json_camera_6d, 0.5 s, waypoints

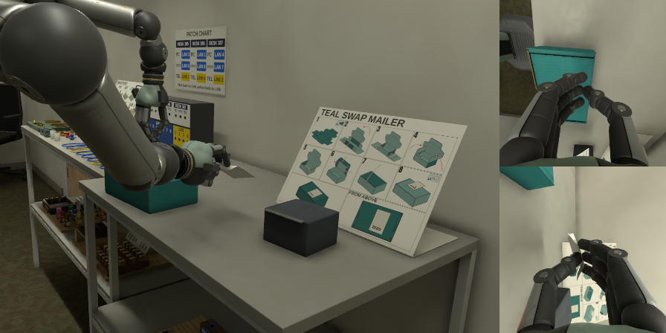R -75 -8 984, 38 -1 92, 14 -99 -7, 0, tips 0 -9 145, 23 2 146, 0 5 147, -23 2 145. L -283 -90 1252, -7 98 21, 72 -10 69, 0, tips 0 9 145, 23 -3 146, 0 -6 147, -23 -3 146. Base. Camera 367, 4 -97 -22
{"right": {"position": [-0.075, -0.008, 0.984], "rotation": [-0.913, -0.160, 0.374, 0.142, -0.987, -0.074], "gripper": 0.000, "thumb": [0.000, -0.009, 0.145], "index": [0.023, 0.002, 0.146], "middle": [0.000, 0.005, 0.147], "ring": [-0.023, 0.002, 0.145]}, "left": {"position": [-0.283, -0.090, 1.252], "rotation": [-0.692, -0.195, 0.695, 0.719, -0.099, 0.688], "gripper": 0.000, "thumb": [0.000, 0.009, 0.145], "index": [0.023, -0.003, 0.146], "middle": [0.000, -0.006, 0.147], "ring": [-0.023, -0.003, 0.146]}, "base": [0.000, 0.000, 0.000]}

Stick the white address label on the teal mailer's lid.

{"right": {"position": [-0.233, -0.038, 1.110], "rotation": [-0.913, -0.162, 0.374, 0.144, -0.987, -0.074], "gripper": 0.000, "thumb": [0.000, -0.002, 0.141], "index": [0.023, 0.001, 0.145], "middle": [0.000, -0.004, 0.143], "ring": [-0.023, 0.002, 0.145]}, "left": {"position": [-0.283, -0.090, 1.251], "rotation": [-0.692, -0.195, 0.695, 0.719, -0.099, 0.687], "gripper": 0.000, "thumb": [0.000, 0.007, 0.144], "index": [0.023, -0.002, 0.146], "middle": [0.000, -0.002, 0.146], "ring": [-0.023, -0.003, 0.146]}, "base": [0.000, 0.000, 0.000]}
